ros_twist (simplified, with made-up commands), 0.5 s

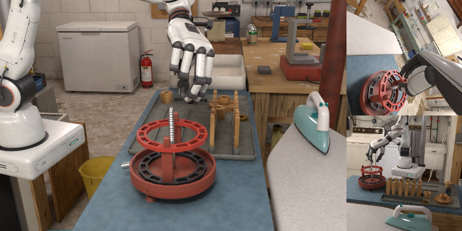R 661 -8 246, -11 -31 -94, 73 -67 14, 24, tips 22 44 177, 33 89 178, 9 89 178, -14 57 94, -30 56 84. Base. Camera 941 -816 538, -34 86 -38, 93 36 -2

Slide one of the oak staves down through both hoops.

twist: {linear: {x: 0.022, y: 0.117, z: -0.045}, angular: {x: -0.23, y: 0.19, z: 0.63}}
gripper: {position: 0.024}
thumb: {thumb_x: 0.000, thumb_y: 0.000, thumb_z: 0.000}
index: {index_x: 0.000, index_y: 0.000, index_z: 0.000}
middle: {middle_x: 0.000, middle_y: 0.000, middle_z: 0.000}
ring: {ring_x: 0.000, ring_y: 0.000, ring_z: 0.000}
little: {little_x: 0.000, little_y: 0.000, little_z: 0.000}
cmd_vel: {linear: {x: 0.000, y: 0.000}, angular: {z: 0.000}}
